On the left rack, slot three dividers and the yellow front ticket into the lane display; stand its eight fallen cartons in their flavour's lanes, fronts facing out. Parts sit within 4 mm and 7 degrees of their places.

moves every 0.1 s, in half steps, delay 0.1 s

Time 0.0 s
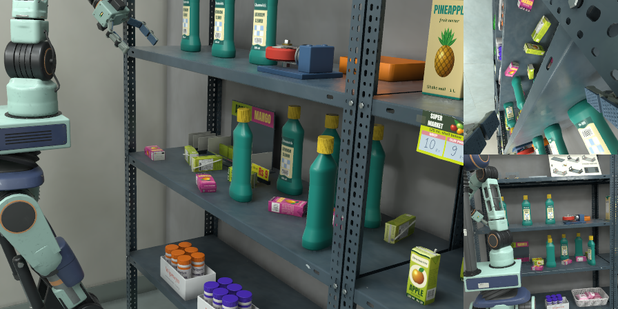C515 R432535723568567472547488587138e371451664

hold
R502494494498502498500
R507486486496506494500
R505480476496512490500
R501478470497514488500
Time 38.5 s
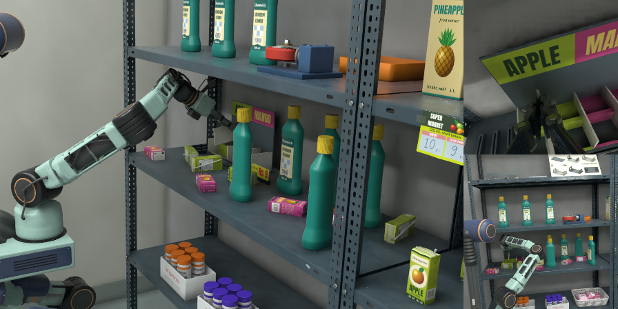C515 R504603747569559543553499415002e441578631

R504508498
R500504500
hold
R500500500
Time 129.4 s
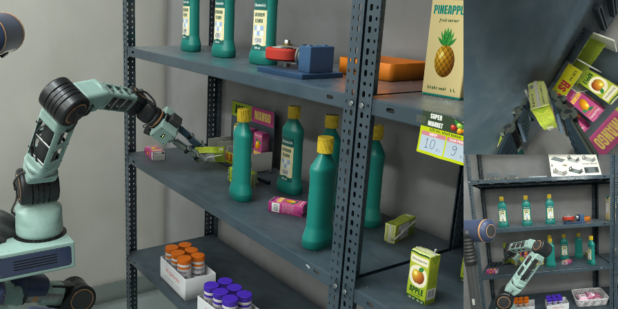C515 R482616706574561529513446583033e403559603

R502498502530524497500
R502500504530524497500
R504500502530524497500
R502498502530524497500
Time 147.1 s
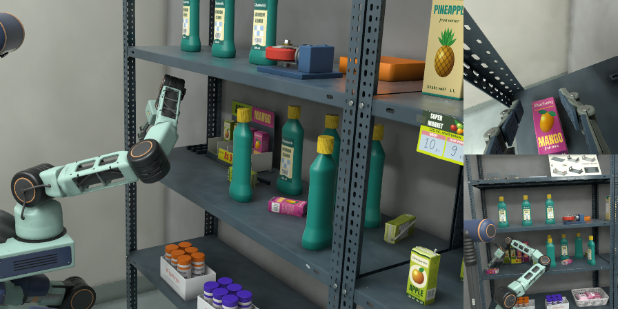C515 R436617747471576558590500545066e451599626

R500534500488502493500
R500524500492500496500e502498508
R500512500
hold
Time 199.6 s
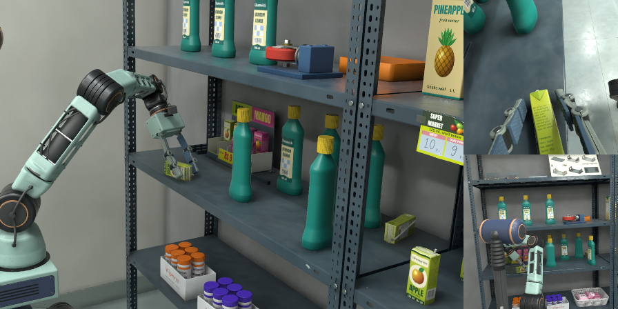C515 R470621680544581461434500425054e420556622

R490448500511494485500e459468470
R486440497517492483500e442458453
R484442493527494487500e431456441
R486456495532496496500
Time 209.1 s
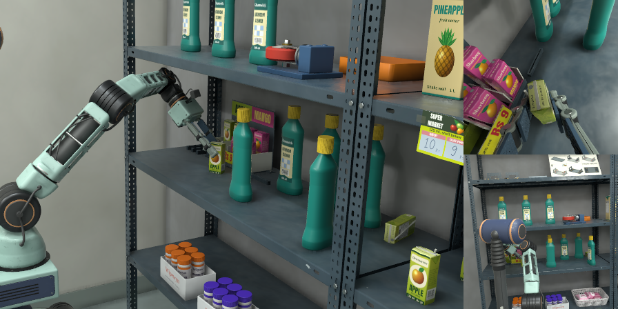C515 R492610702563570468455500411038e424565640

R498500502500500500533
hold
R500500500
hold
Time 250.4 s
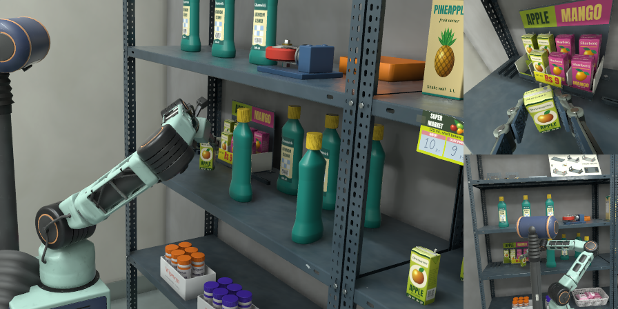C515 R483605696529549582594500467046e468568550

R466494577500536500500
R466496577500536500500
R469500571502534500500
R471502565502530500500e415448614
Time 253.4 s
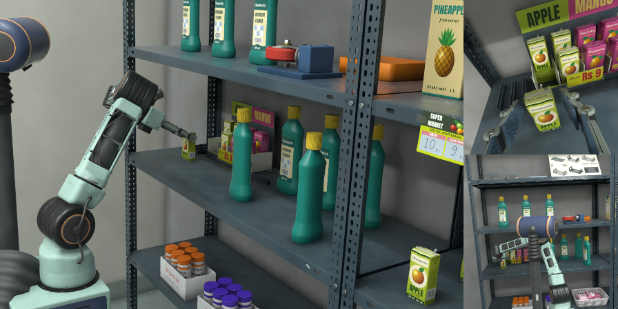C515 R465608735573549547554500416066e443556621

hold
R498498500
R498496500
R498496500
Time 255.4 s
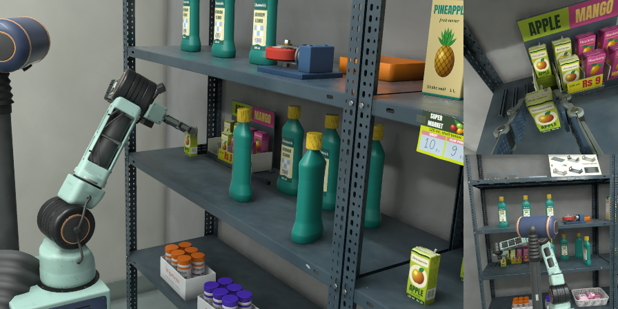C515 R469601735573549547554499416046e443555619

R557460521e520512505
R559474523500500500500
R551488524
R541496524502500498500
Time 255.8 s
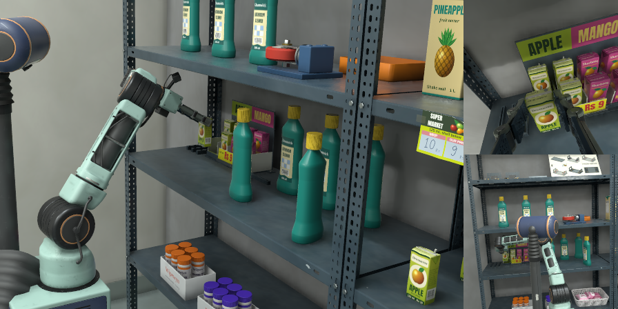C515 R481595740573550547554499416046e447558621

R535502522
R529504517502500498500
R521502513
R512502507
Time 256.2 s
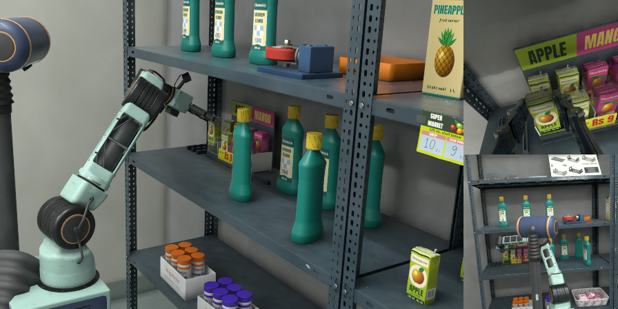C515 R488595745574548547554500416046e449561624

hold
hold
hold
R500490500
R500484500
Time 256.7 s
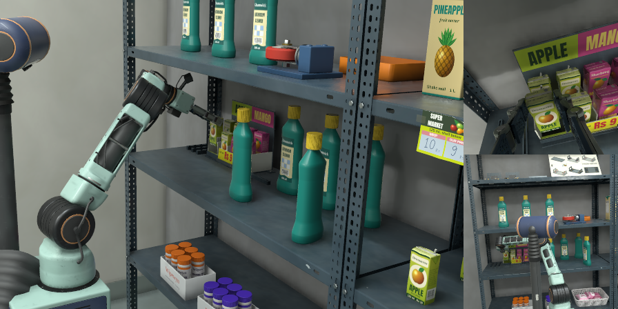C515 R488595745574548547554500416046e449561625

R498482500
R500486500
R500490500
hold
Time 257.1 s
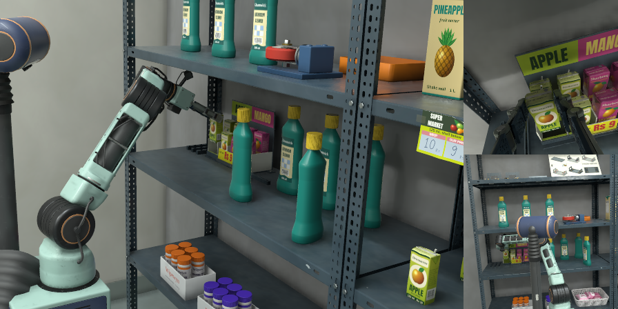C515 R488592745574548547554500416046e448560624

hold
hold
R504502502502502500500
R506506502502504500500
R506506502
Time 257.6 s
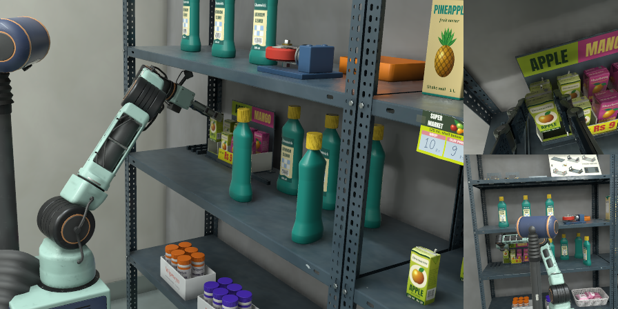C515 R488592745574548547553500415046e448561625

Re506506504
hold
hold
R500506502496500498500
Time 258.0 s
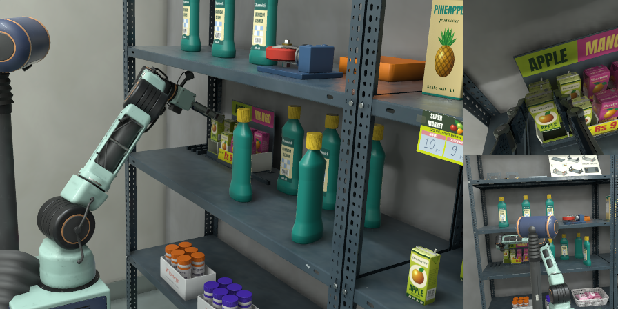C515 R489593745574548546553500415046e449562626

R500516506492500496500
R500526510492500496500
R500528506494500496500
R500528502
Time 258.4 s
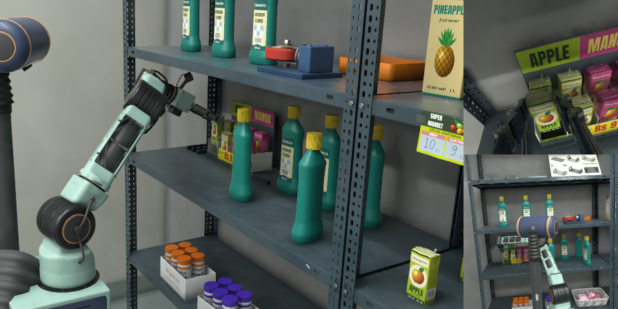C515 R489597747576548544553495415046e449564629

R498528500
R500526500
R500522500
R500518500
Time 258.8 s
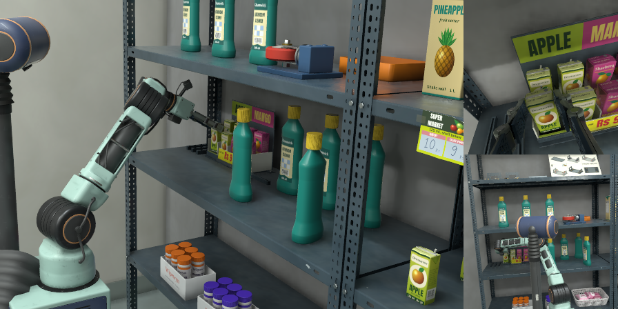C515 R489603747576548544553494415046e449565629

R500514500
R500508500
R500502500500500500504
R500500500
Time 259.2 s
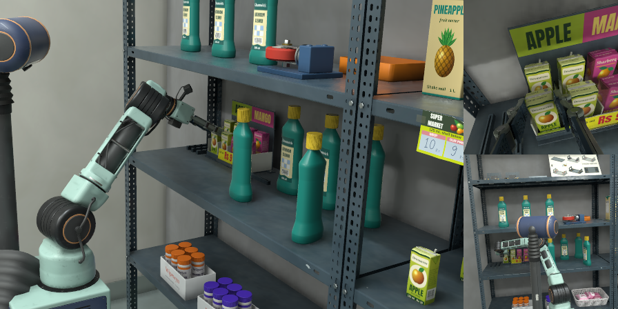C515 R489605747576548544553494415046e450565630

hold
hold
R498484498
R496468498e498496498
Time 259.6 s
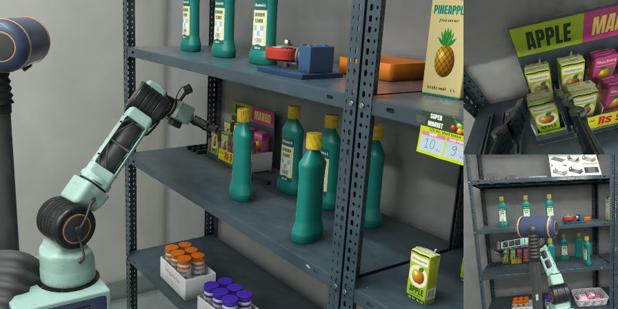C515 R489604747576548544553494415050e449565629

R490464494e496494494
R489470487e495488488
R477474469500500502500
R470480449500500504500
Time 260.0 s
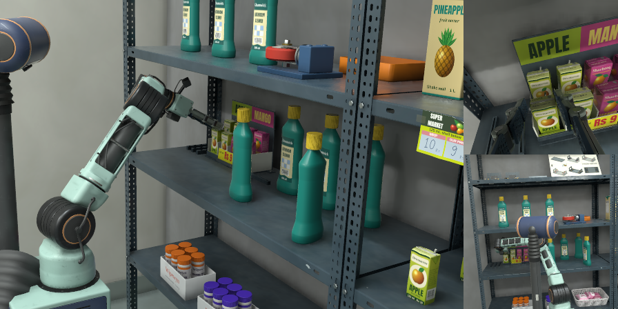C515 R487598745576548544553494415050e448561626

R465486426500500506500
R464490410500500510506
R465492400500498510500e473444401
R467494400500500510533e461450400
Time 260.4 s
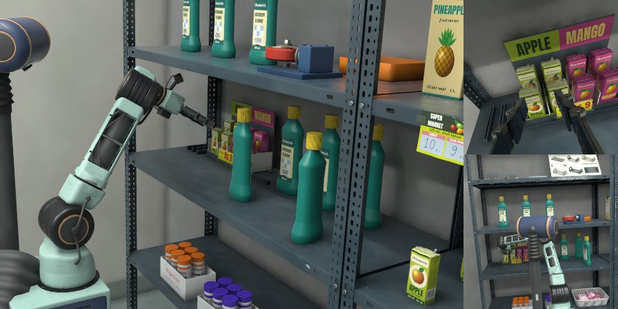C515 R478595725572552545554497416056e443550607

R472496413500500510500e448458411
R473496427498500508540e443466425
R483498445498500506537
R488500467498500506500
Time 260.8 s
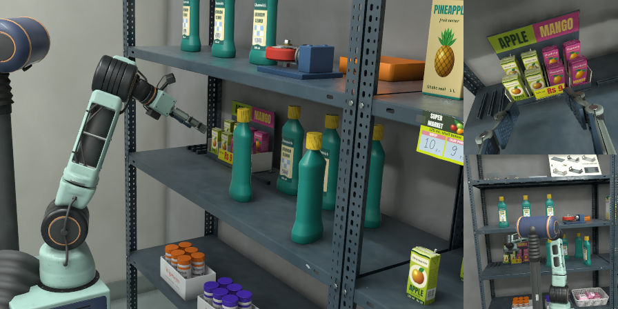C515 R473595710570556545554500416094e432542591

R495500484
hold
hold
hold
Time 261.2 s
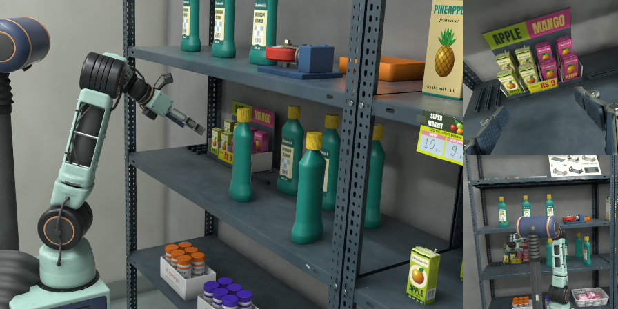C515 R472595707569558544554500416110e430541589

hold
hold
hold
hold
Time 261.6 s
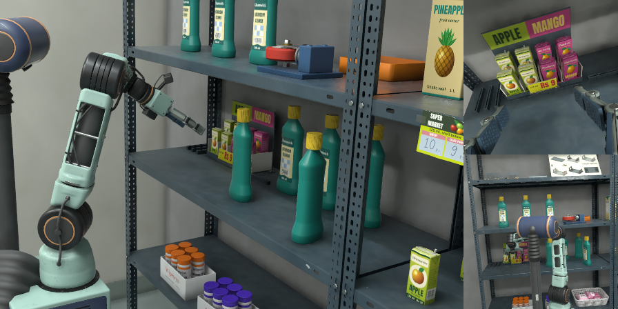C515 R472595707569558544554500416110e430541589

hold
hold
hold
hold
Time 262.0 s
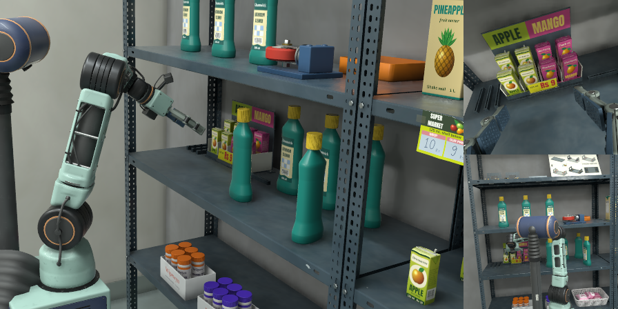C515 R472595707569558544554500416110e430541589

done
